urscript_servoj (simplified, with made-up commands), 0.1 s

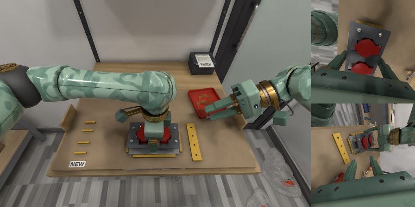R joints 35 58 -26 119 133 -84 62, 401 -168 157, -1 82 -57, -2 57 82, 39. L joints 87 14 -91 110 115 -112 42, 374 6 77, 2 2 -100, 100 -1 1, 91. Torso joints 318. Base. Head 0 50. Camera 151 0 500, 64 0 -77, 0 -100 0
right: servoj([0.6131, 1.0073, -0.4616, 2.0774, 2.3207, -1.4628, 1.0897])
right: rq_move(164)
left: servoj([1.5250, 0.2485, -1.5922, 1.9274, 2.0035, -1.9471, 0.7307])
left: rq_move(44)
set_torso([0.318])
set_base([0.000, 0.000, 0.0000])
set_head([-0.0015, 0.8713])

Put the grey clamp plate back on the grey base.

left: servoj([1.5239, 0.2481, -1.5928, 1.9256, 2.0018, -1.9460, 0.7328])
left: rq_move(62)
set_base([0.000, 0.000, 0.0001])
